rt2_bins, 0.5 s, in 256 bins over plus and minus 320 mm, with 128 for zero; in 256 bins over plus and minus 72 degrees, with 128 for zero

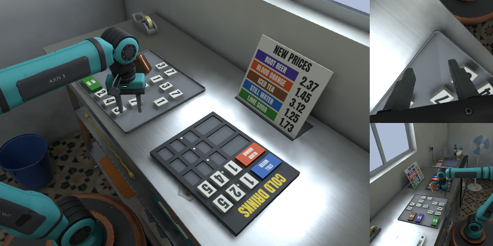R 374 17 77, 0 -1 -100, -78 63 -1, 50. Camera 32 -649 730, 46 54 -70, 76 -65 0

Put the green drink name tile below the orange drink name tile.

0 128 175 128 128 128 157 140
